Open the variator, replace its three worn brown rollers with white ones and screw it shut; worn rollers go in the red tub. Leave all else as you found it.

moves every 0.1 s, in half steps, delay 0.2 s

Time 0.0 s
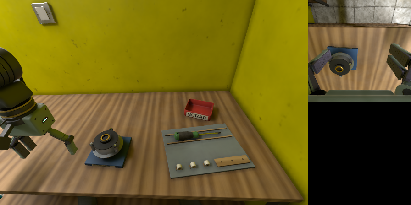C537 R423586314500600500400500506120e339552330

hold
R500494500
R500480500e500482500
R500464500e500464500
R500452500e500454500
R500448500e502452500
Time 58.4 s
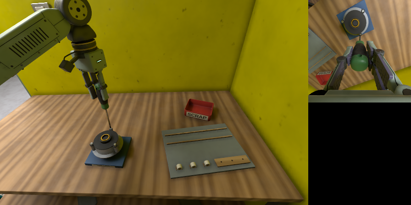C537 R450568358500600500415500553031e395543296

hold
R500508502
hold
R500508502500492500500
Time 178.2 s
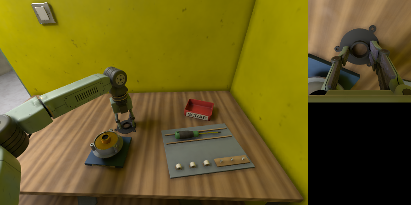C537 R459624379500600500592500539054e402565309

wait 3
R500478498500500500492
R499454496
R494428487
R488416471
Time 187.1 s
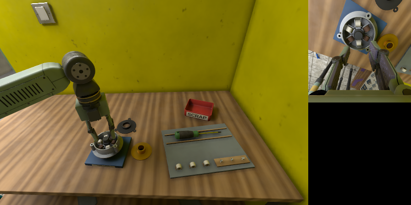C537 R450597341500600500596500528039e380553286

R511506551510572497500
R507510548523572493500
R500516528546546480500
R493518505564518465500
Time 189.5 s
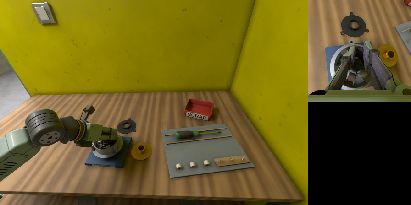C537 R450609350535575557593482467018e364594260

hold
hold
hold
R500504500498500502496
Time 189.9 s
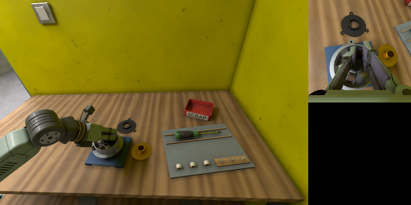C537 R450609350535575556593482467014e364594260

hold
hold
R498502500
R498494500
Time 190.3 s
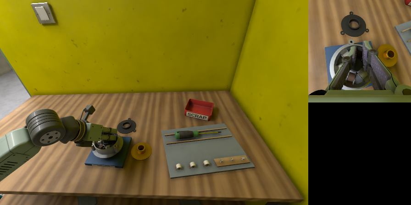C537 R450609350534575556593482467014e365594260

R500482500
R500468500496500503500
R500466502487500508500
R505472507469504520500
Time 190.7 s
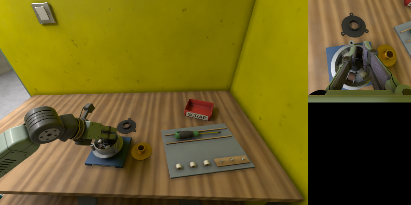C537 R450605350533577554593483468014e364591262

R510478515450506533500
R517476520435508543500
R528472524434508546500
R562474540458510530500
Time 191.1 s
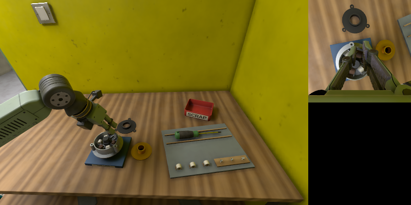C537 R453599353512598518594494467014e375567283

R594482556489512512500
R609490562508512499500
R614496563517512492500
R614502565519512491500
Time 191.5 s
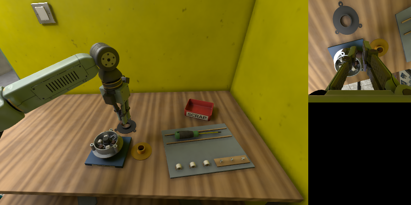C537 R473596365505600508592499460014e399556304

R616504567519512491500
R618506566521512491500
R614510565521512491500
R614512565521512491500
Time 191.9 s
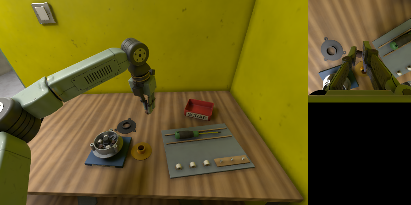C537 R498596379512597520587499451014e417556314

R616514567521512491500
R616518567521512493500
R612520565521512493500
R614522567521512493500
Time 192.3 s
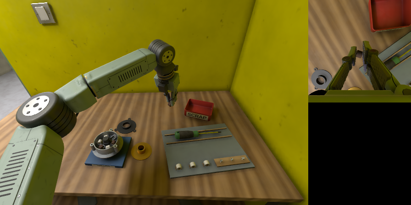C537 R520598391518594529583501445014e437559320

R608524564521510493500
R590526554518508496500
R568524541516508496500
R540526525
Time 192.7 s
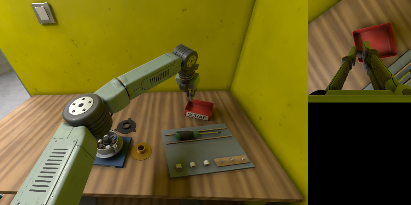C537 R544603404524588540579506439014e460563321

R514528512
R501520504
hold
hold
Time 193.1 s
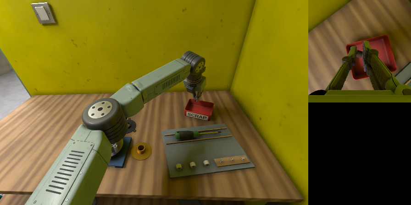C537 R548608406526587542578507438014e465566321

hold
hold
hold
R500518502
R500536502
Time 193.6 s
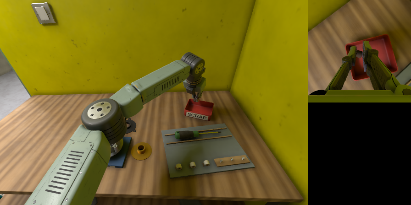C537 R548608406526587542578507438014e464566321

R500546500
R498544500
R498534500
R500522500
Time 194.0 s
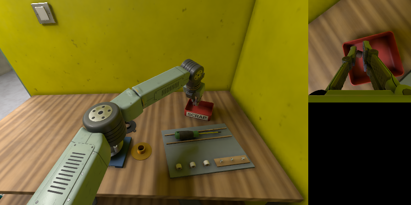C537 R547617407526587542578507438014e463570322

R500510500
hold
hold
hold
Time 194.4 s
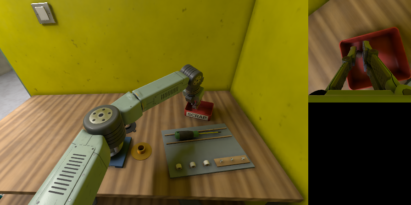C537 R547620407526587542578507438014e463572322

R500500500500500500510
hold
hold
hold
hold
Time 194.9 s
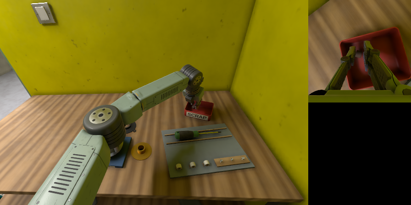C537 R547620407526587542578507438024e463572322

hold
hold
hold
R500478500
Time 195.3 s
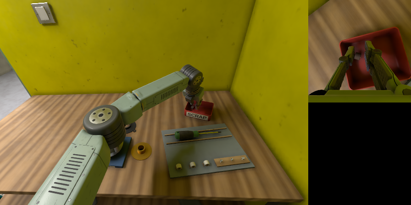C537 R547620407526587542578507438024e463572322

R499456496
R492446475499506504500
R481452448495514511500
R468466416492522517500
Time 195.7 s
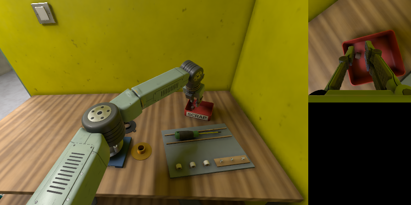C537 R547612404526587541577508436024e461568322

R460478386489528522500e432476501
R455488377487530522500
R454492371485532522500
R452496371483534523500
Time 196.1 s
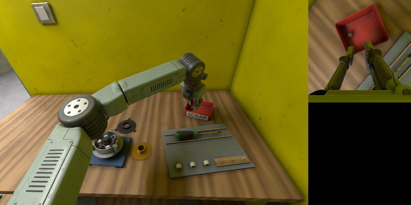C537 R537606379519593530559514421024e447562322

R454496371483534523500
R454500371483534521500
R454502371480534519500
R454504371480534519500
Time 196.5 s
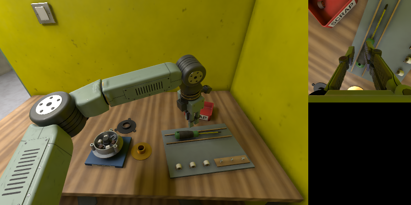C537 R528606352510598516536512407024e435558320

R454508375480534517500e471508496
R461510392482530513500e477510497
R468512414483524510500e484510498
R483518450491512507500
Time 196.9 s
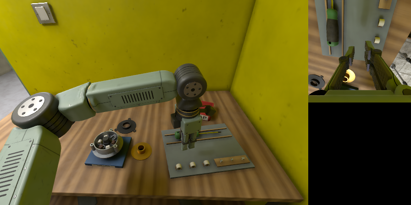C537 R519607329503600504515504401024e428558319

R493526481494504503500
R499520496
hold
hold
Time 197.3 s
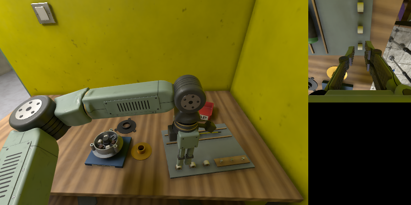C537 R517611323500600500509500400024e427561319

hold
R500514500500498500500
R502530498500496500500
R502532498500496500500
R502528500
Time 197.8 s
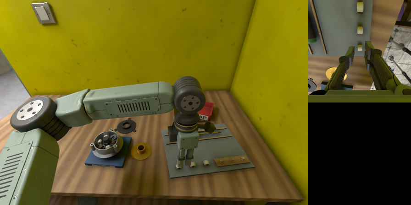C537 R517614323500600500511499401024e427562319

R500524500
R500518500
R500508500
hold
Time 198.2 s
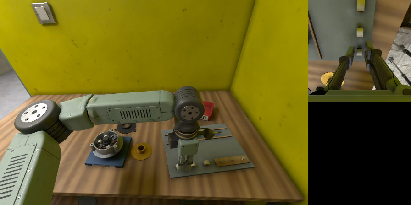C537 R517619323500600499511499401024e427564319

hold
R500500500500500500487
hold
hold
hold
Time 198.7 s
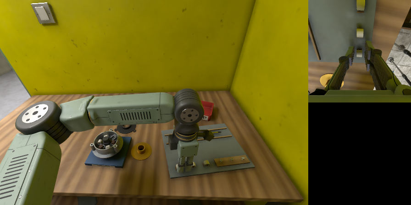C537 R517620323500600500512500401021e427565319

hold
hold
R500478500
R494454503500498500500
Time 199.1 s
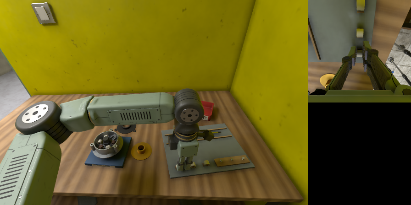C537 R517620323500600500512500401014e427565319

R470440514500488500500
R441438528500476500500
R415440542500466502500
R396446551500458502500
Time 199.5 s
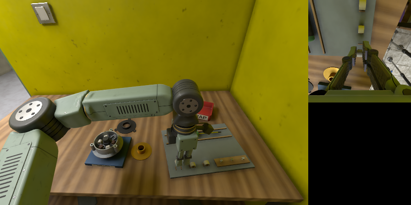C537 R513610325500600500518500402013e422559317

R388458554500454500500
R381466557500452500500e419494455
R379476559500452502500
R381484559500454502500
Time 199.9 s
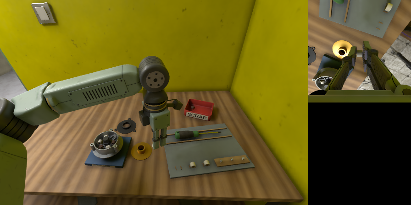C537 R490599336501600500548500412013e403555307

R383496557500454502500e442470443
R385504556504454497500e441476439
R404514539524462483500e416512421
R434520519546476467500
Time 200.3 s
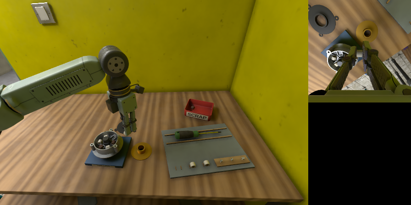C537 R465596348500600500575500434013e390552296

R464518501559488462500
R487514492558498464500
R497514490545500474500
R499512494526500484500
